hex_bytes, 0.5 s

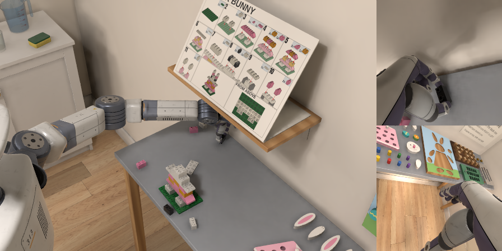R -27 917 373, 0 100 0, 100 0 6, 96, tips 15 -12 123, 21 106 124, 4 106 125, -13 107 122, -28 104 102. L 127 1124 1200, -1 100 -1, -51 -1 -86, 15, tips 15 -24 124, 15 -65 126, 7 -44 72, -10 -40 64, -21 -39 58. Base. Camera 1944, 0 66 75, 100 0 0

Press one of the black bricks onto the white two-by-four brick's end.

8008008008008008000008008008008008008008008008008008008008008008006F9AF969380D80D8B9FEE8007DB7F48028137F38017FD7C98028017CB80C7F37D8800800800
